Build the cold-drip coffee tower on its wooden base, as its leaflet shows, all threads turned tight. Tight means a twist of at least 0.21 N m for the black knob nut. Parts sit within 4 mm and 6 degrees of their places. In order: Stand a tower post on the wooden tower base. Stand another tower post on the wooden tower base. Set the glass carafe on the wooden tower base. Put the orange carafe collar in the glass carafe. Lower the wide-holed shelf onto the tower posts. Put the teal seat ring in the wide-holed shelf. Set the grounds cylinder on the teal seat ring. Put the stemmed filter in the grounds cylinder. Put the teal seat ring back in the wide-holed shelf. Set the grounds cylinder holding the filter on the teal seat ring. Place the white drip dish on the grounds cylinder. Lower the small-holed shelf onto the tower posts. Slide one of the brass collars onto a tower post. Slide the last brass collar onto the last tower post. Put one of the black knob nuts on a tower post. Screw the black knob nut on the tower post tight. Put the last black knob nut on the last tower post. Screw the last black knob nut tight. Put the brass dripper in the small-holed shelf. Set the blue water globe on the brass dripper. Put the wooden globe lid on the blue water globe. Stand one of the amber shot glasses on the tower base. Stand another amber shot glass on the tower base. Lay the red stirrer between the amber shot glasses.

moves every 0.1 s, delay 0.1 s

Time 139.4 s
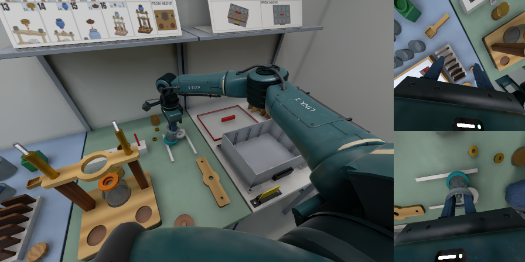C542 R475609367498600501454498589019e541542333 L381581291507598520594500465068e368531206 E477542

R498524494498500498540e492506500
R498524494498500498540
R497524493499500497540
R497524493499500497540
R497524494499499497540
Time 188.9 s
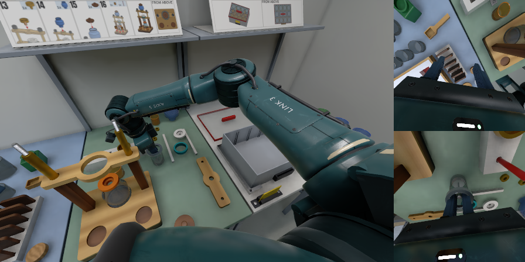C543 R462610338524596511454501589013e521537327 L381581290508598519594500465068e368531205 E477542

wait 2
R500498501
R500496501500500499503
R500492500
R500490499
R500488500
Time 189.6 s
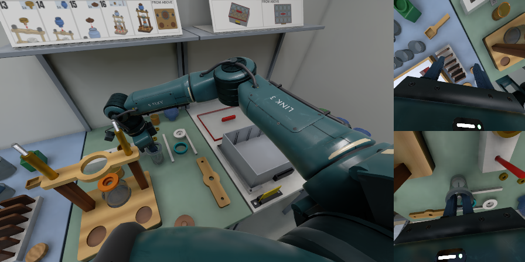C543 R462607338525596511454502589013e521536327 L381581290508598519594500465068e368531205 E477542

R500488500
R500488500
R500489500
R500492500
R500496500
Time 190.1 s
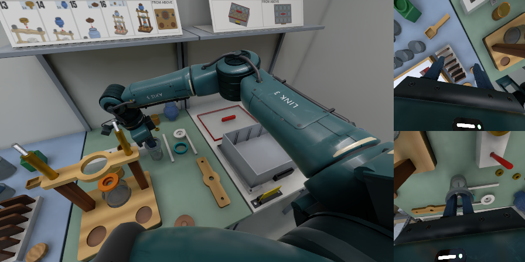C543 R462601338525596511454502589013e522533327 L381581290508598519594500465068e368531205 E477542

hold
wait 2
R500503500500500501500
R500507500499500502500
R500510500499500503500
R500512500499500503500
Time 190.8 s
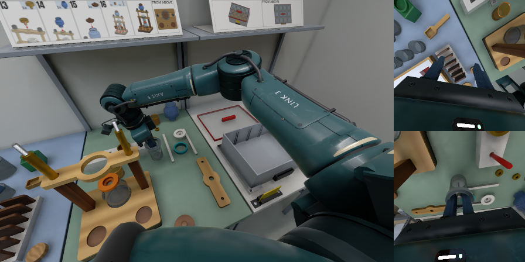C543 R462604338522597510454501589013e523534327 L381581290508598519594500465068e368531205 E477542

R500513500499500502500
R500512500499500502500
R499509500
R500506500
R500504500
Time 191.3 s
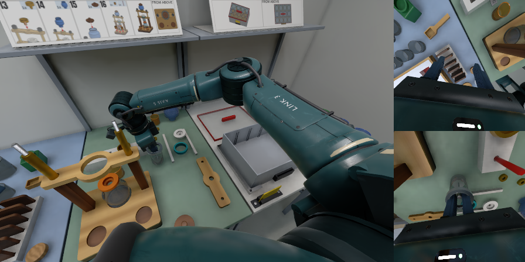C543 R462609338519598509454501589013e524537328 L381581290508598519594500465068e368531205 E477542

R500503500
hold
hold
R499500499499500502500
R499500499498500504500
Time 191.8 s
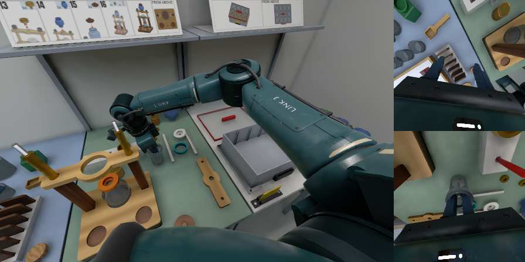C543 R462610338518598509454501589013e524538328 L381581290508598519594500465068e368531205 E477542

R500501500496500506500
R500501500496500507500
R499501499496500508500
R499502499495500507500
R499502499496500506500
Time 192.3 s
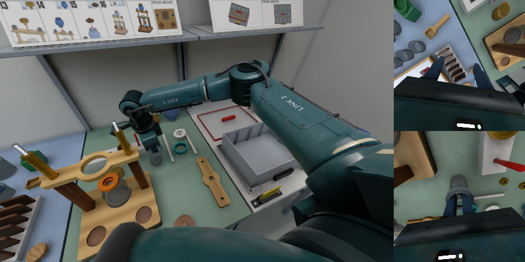C543 R462610338505600501454502589013e531539330 L381581290508598519594500465068e368531205 E477542

R499502499497500506500
hold
hold
hold
R500502500499500500497
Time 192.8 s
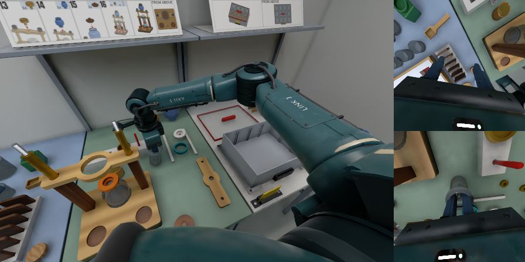C543 R462610338501600499454501589012e534540331 L381581290508598519594500465068e368531205 E477542

hold
hold
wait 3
R499501499
R498502499
R497502499
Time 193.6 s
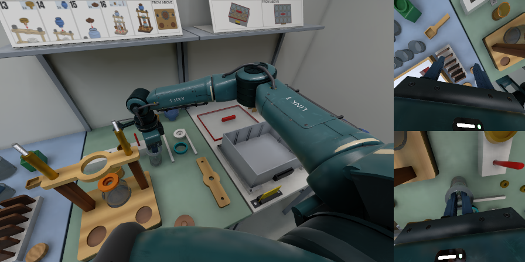C543 R461610338501600499454502589012e533540331 L381581290508598519594500465068e368531205 E477542

R497501499
R497501499
R498501499
hold
R499500500500500500503
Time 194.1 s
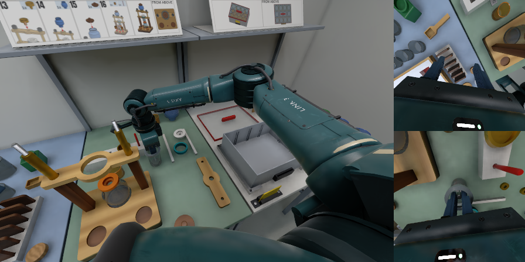C543 R460610337501600499454502589012e532540331 L381581290508598519594500465068e368531205 E477542

hold
R500500500
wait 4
R500498500
R500495500
R500492500
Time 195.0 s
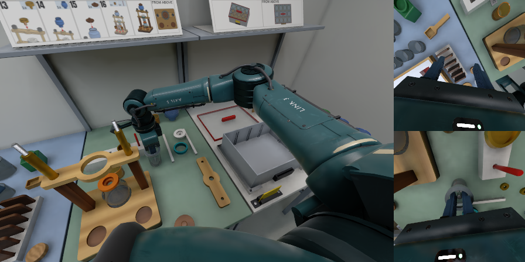C543 R460610337501600499454502589014e532540331 L381581290508598519594500465068e368531205 E477542

R500490500
R500488500
R500486500
R500486500
R500488500
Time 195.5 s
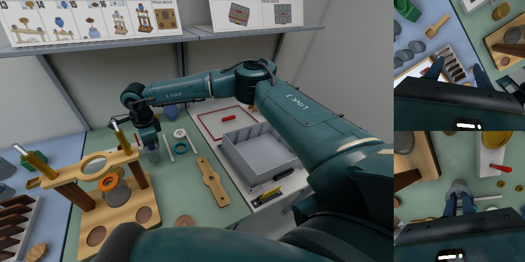C543 R460603337501600499454502589014e533537331 L381581290508598519594500465068e368531205 E477542

R500492500
R500496500
hold
hold
hold
R500504500500500500503
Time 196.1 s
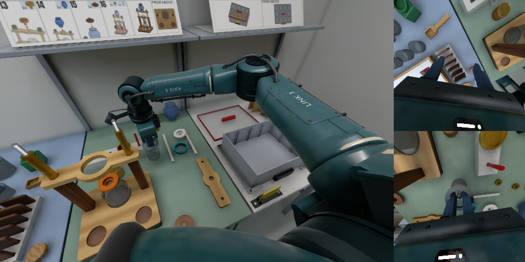C543 R460601337501600499454502589014e533536331 L381581290508598519594500465068e368531205 E477542

R500508500
R500512500
R500513500
R500513500
R500511500
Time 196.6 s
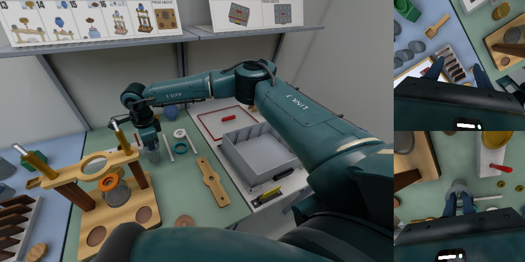C543 R460607337501600499454502589015e532539331 L381581290508598519594500465068e368531205 E477542

R500509500
R500506500
R500504500
R500502500
R500501500
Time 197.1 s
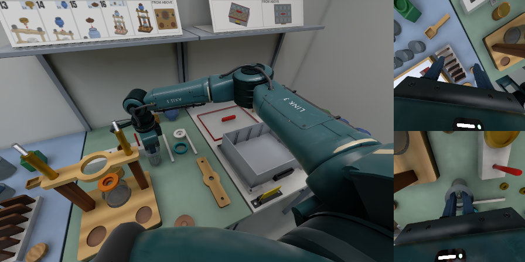C543 R460610337501600499454502589015e532540331 L381581290508598519594500465068e368531205 E477542

R500500500500500500497
hold
hold
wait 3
R500498500
R500496500
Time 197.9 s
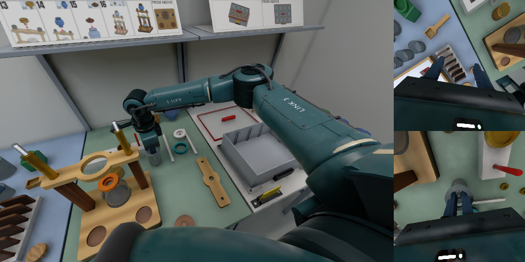C543 R460610337501600499454502589012e532540331 L381581290508598519594500465068e368531205 E477542

R500495500
R500494500
R500494500
R500496500
R500498500
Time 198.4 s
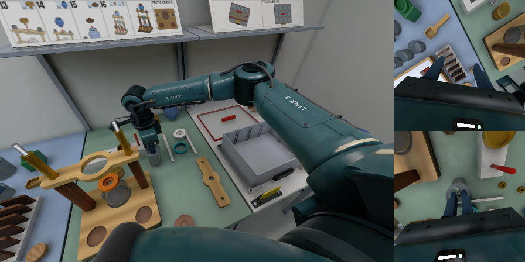C543 R460607337501600499454502589012e532539331 L381581290508598519594500465068e368531205 E477542

hold
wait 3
R500499500
R500494500
R500488500
R501480501500501500500
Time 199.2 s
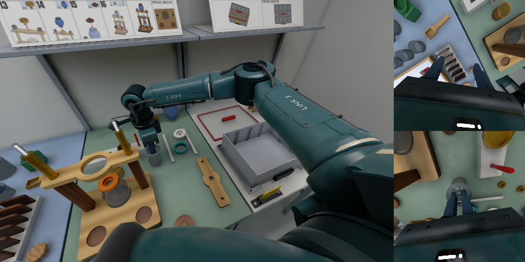C543 R460605337501600499454502589012e532538331 L381581290508598519594500465068e368531205 E477542

R505475502500503500500
R515475508501507501500
R524480515501510501540
R531492522500512500540e529493503
R533506525500512500540e528500503
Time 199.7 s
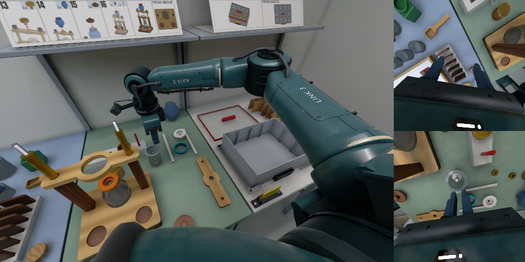C543 R469594343500600500467500594023e542532332 L381581290508598519594500465068e368531205 E477542

R533520526501513500540e528506502
R530531523500513500540
R522537516500512500536
R514537510500511500500
R507528504500508500500
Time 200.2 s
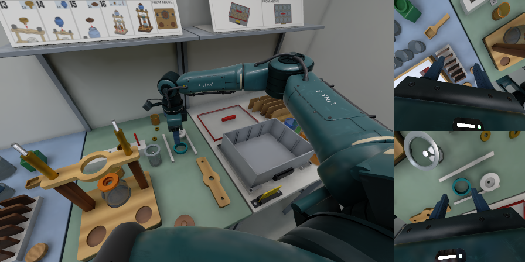C543 R483610353500600500489500599068e553538333 L381581290508598519594500465068e368531205 E477542

R503517502500505500500
R500507501
R500503500
hold
hold
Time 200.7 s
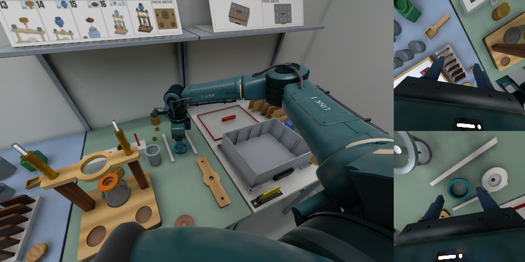C543 R484614353500600500493500600077e553541333 L381581290508598519594500465068e368531205 E477542

hold
R499503500500501500500
R499507499
R500513499
R500515500499500499500
R500513500
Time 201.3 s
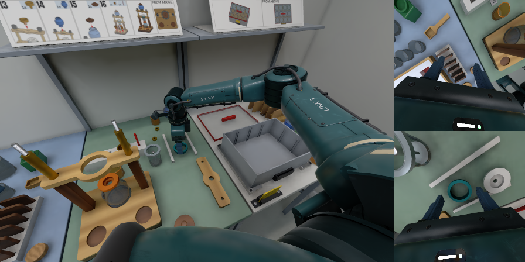C543 R483618353500600500494500600077e551543333 L381581290508598519594500465068e368531205 E477542

R500509500500501500500
hold
hold
hold
R500500500500500500473
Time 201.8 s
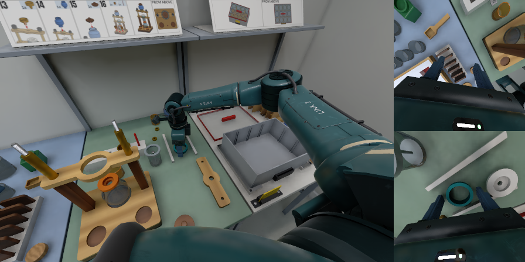C543 R483621353501600499495501600077e551544333 L381581290508598519594500465068e368531205 E477542

hold
hold
hold
hold
hold
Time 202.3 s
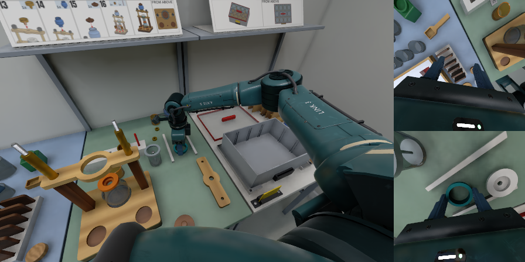C543 R483621353501600499495501600058e551544333 L381581290508598519594500465068e368531205 E477542

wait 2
R500494500
R500486500
R500474500
R499464499
R498455499
R497450498
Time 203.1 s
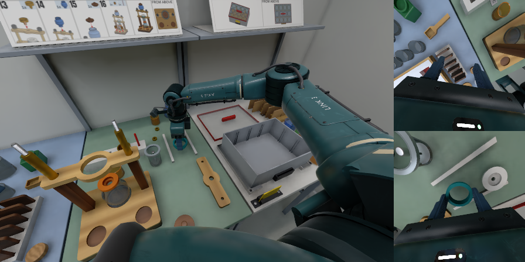C543 R483609353500600499495501600058e553537333 L381581290508598519594500465068e368531205 E477542

R495448496
R492449494500499500500e495474497
R489450492e491473496
R485451489
R480455485
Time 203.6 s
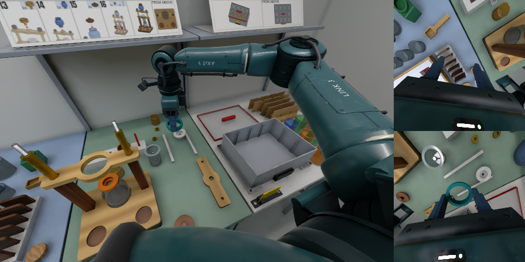C543 R479581350500600500494500600058e550524331 L381581290508598519594500465068e368531205 E477542

R474461481
R467472475
R462481471
R460487468
R461489466
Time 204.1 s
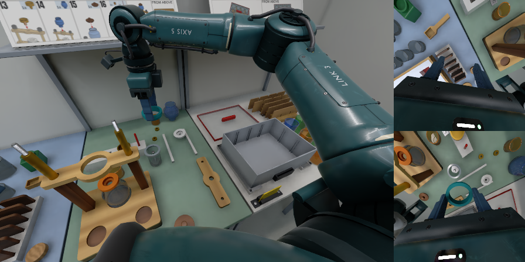C543 R462565338501600499494501600058e534517327 L381581290508598519594500465068e368531205 E477542

R463490463
R467490461
R473492457
R479495453
R485503454e485493489
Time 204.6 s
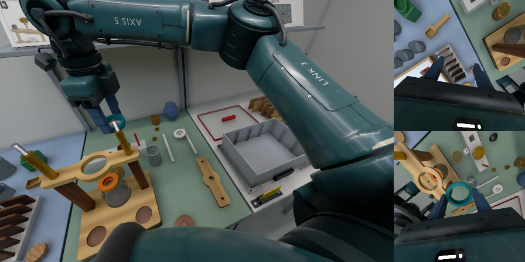C543 R445560316501600500494500600058e518513319 L381581290508598519594500465068e368531205 E477542

R490511458500499501500
R495516468
R497517480
R499515491
R500512497
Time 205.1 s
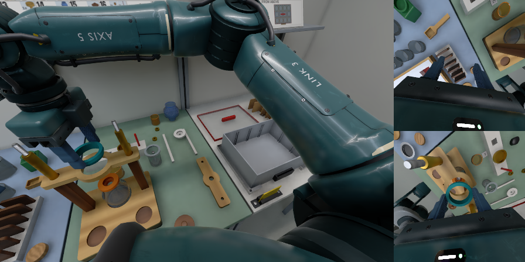C543 R441566299500600500493500600058e513513317 L381581290508598519594500465068e368531205 E477542

R500507500
hold
hold
R500500500
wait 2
R500501501
R499503502499500499500
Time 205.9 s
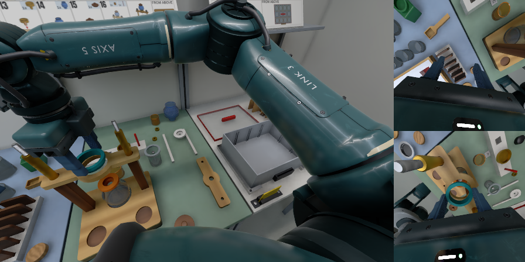C543 R441569299500600500493500600058e513514318 L381581290508598519594500465068e368531205 E477542

R498504503
R499503502
R500502500
R500503500
R500504500
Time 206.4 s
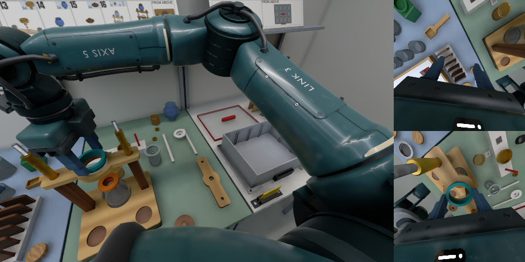C543 R440571300501600499493501600058e512516318 L381581290508598519594500465068e368531205 E477542

R500505500
R500505500
R500505500
R500505500
R500503500
